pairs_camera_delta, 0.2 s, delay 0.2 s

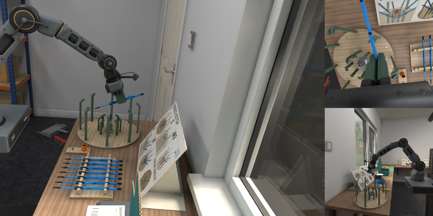R -191 -37 1149, 27 87 42, 12 40 -91, 3. Base. Camera 664, 13 -91 -38

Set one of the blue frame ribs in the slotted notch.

position x=+24 y=-6 z=+93 rotation rx=+1.5 ry=+5.8 rz=-13.0 grip=-3 | base forward=+0 left=+0 turn_left=+0.0
